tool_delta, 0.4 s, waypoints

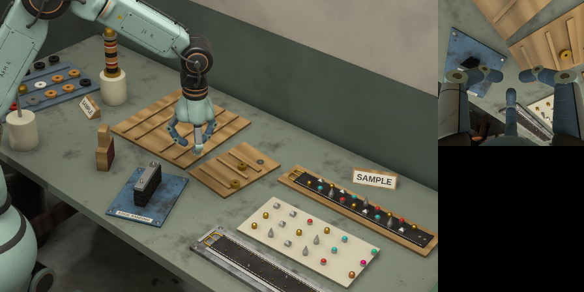R -37 1033 1436, -2 100 -1, 95 1 -30, 28, tips 0 -22 132, 19 11 133, -19 11 132. Base. Camera 1133, 1 58 81, 100 -2 0

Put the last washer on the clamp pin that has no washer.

R600622542499501502499t500500500i500500500m500500500 B500500500
